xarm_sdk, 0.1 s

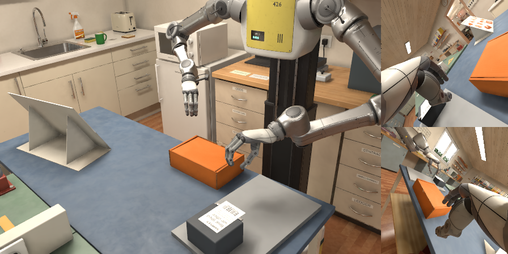R 377 -201 981, 29 28 -91, 66 63 40, 66, tips 12 9 134, 25 92 135, 6 92 135, -12 93 131. L 587 184 983, 47 -20 -86, -64 59 -49, 32, tips 15 -27 134, 24 -75 135, 7 -74 135, -11 -76 132. Base. Camera 1350 741 1592, -63 -63 -45, -68 73 -6
right.set_servo_cartesian([376.7, -201.4, 980.6, 156.1, 0.0, 133.5])
right.set_gripper_position(544)
right.move_thumb(11.9, 9.4, 133.7)
right.move_index(24.5, 91.7, 135.4)
right.move_middle(6.2, 92.1, 135.0)
right.move_ring(-11.5, 93.0, 131.3)
left.set_servo_cartesian([587.1, 183.5, 983.3, -150.5, 8.7, -127.7])
left.set_gripper_position(259)
left.move_thumb(14.7, -26.8, 133.9)
left.move_index(24.4, -74.8, 135.3)
left.move_middle(6.8, -74.4, 135.3)
left.move_ring(-11.4, -75.5, 131.6)
base.move(0.0, 0.0, 0.0)

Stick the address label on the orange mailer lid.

right.set_servo_cartesian([376.8, -201.5, 980.5, 156.1, 0.0, 133.5])
right.move_thumb(11.4, 9.3, 133.3)
right.move_index(24.5, 91.8, 135.4)
right.move_middle(6.0, 91.9, 135.0)
right.move_ring(-11.5, 93.6, 131.3)
left.set_servo_cartesian([606.2, 208.5, 982.5, -144.7, 7.9, -118.6])
left.set_gripper_position(261)
left.move_thumb(14.5, -26.6, 134.0)
left.move_index(24.2, -74.8, 135.3)
left.move_middle(6.8, -73.7, 134.8)
